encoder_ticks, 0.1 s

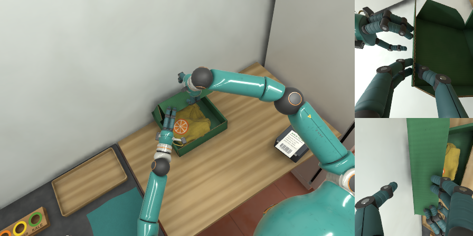R joints 146 34 -85 51 -91 82 52, 703 -6 309, 57 1 -82, -82 4 -57, 69, tips 0 -44 145, 12 43 147, -12 43 147. L joints 73 58 -31 102 -155 5 -148, 680 86 268, 68 -69 25, 35 0 -94, 0, tips 0 7 145, 12 -7 146, -12 -8 146. Torso joints 365. Base. Camera 53 297 1189, 52 -19 -83, -53 -83 -15
3707,2430,1080,2630,1013,2983,2635,69,0,-44,145,12,43,147,-12,43,147,2883,2711,1694,3208,283,2099,360,0,0,7,145,12,-7,146,-12,-8,146,365,0,0,2048

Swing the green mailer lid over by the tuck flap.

3705,2427,1080,2623,1013,2981,2632,69,0,-44,145,12,42,146,-12,43,147,2885,2710,1689,3200,286,2101,361,0,0,-12,136,12,9,138,-12,16,133,365,0,0,2048
